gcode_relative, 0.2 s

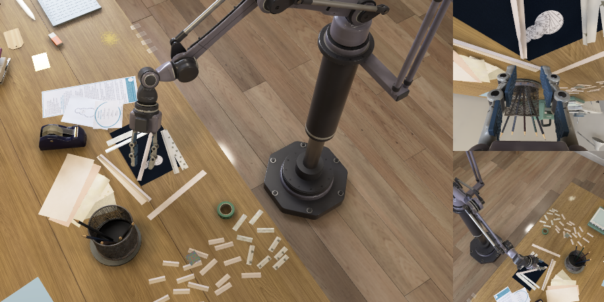R 700 5 808, 40 44 -80, -74 67 0, 36. Camera 897 744 2051, -28 -44 -85, -85 52 1

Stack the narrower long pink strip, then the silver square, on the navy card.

G91 G1 X-0.3 Y41.8 Z10.7 A0.0 B0.1 C-6.9 S38.3
